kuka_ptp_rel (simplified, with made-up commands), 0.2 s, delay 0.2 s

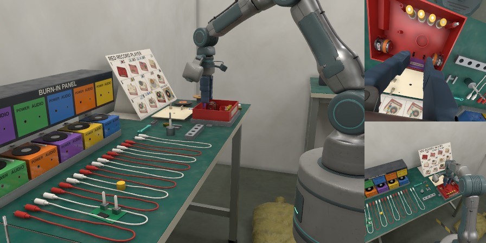R joints 29 28 91 1 61 -25, 529 -277 88, 0 2 -100, 8 100 2, 35. Torso joints 18. Base. Camera 272 995 382, 26 -92 -29, -96 -27 -1

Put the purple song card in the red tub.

PTP_REL {A1 -0.02, A2 0.26, A3 0.32, A4 0.00, A5 -0.57, A6 0.01}
GRIP(0.4)
